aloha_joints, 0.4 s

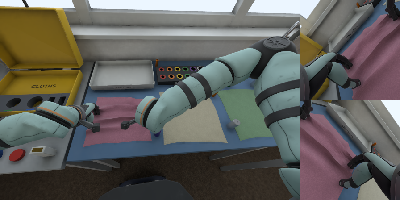R joints 108 44 -94 130 86 -104 151, 443 -40 15, -7 0 -100, 100 -6 -7, 44, tips 13 11 105, 18 67 105, 4 68 105. L joints 61 63 -49 140 78 -112 115, 452 161 15, -7 0 -100, -100 5 7, 43, tips 12 -12 104, 18 -67 105, 4 -67 106. Torso joints 115. Base. Head -8 38. Camera 237 -11 442, 55 -11 -83, -13 -99 4
[1.066, 1.107, -0.858, 2.439, 1.362, -1.961, 2.001, 0.53, 0.012, -0.012, 0.104, 0.018, -0.067, 0.105, 0.004, -0.067, 0.106, 1.880, 0.765, -1.633, 2.266, 1.493, -1.823, 2.642, 0.55, 0.013, 0.011, 0.105, 0.018, 0.067, 0.105, 0.004, 0.068, 0.105, 0.115, 0.000, 0.000, 0.000, -0.141, 0.663]

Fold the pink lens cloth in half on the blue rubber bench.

[1.063, 1.101, -0.857, 2.421, 1.353, -1.948, 1.984, 0.53, 0.012, -0.012, 0.104, 0.018, -0.068, 0.105, 0.003, -0.066, 0.105, 1.874, 0.765, -1.631, 2.253, 1.486, -1.815, 2.626, 0.55, 0.013, 0.011, 0.104, 0.018, 0.068, 0.105, 0.004, 0.068, 0.105, 0.115, 0.000, 0.000, 0.000, -0.143, 0.664]
